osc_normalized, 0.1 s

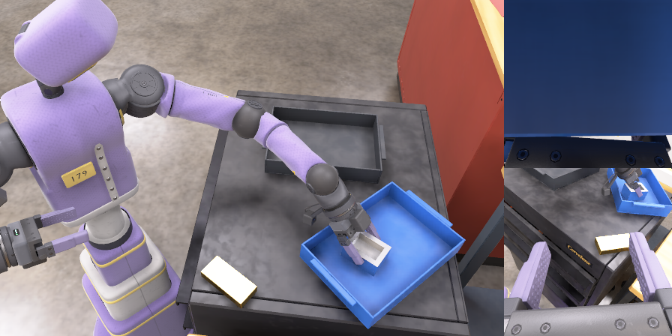R 263 -84 239, 10 98 -18, 96 -5 29, 68. L 523 383 37, 69 16 -70, -22 97 0, 60. Camera 773 -110 856, -52 40 -75, 61 79 0

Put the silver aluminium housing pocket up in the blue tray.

[0.000, 0.000, 0.000, 0.000, 0.000, 0.000, -1.00, 0.000, 0.000, 0.000, 0.000, 0.000, 0.000, -1.00]
